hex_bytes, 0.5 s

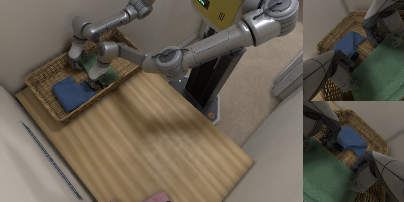R -319 1051 768, 13 98 16, -63 21 -75, 35, tips 14 25 134, 25 76 136, 6 76 135, -12 76 132. L -216 1051 661, 18 98 11, 83 -21 52, 34, tips 14 -25 134, 25 -76 135, 6 -76 135, -11 -77 131. Base. Camera 1089, 5 89 46, 100 -6 0

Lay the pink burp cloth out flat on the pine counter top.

7F387774C7B780E7FDA9E8008008008008008008008008008008008007DD79274E84E800801ABE800800800800800800800800800800800800800800800
